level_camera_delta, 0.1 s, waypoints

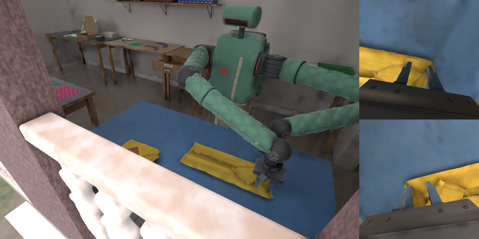R 361 672 497, 0 100 0, -86 0 51, 38. L 427 673 626, 0 100 0, 86 0 -51, 39. Base. Camera 725, 1 56 83, 100 -1 0

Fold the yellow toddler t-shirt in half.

R500506500 L501505500 B500500500
